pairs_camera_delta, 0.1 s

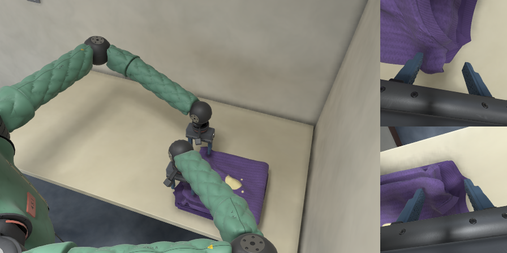R -27 238 1284, 2 72 69, -94 -22 26, 72. L 43 95 1429, 1 71 70, -94 -23 25, 72. Base. Camera 1192, 3 -71 -71

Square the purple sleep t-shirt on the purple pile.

R: position x=-2 y=-12 z=-11 rotation rx=+0.3 ry=-0.5 rz=+0.5 | L: position x=-2 y=-12 z=-11 rotation rx=+0.1 ry=-0.7 rz=+0.7 | base forward=+0 left=+0 turn_left=+0.0
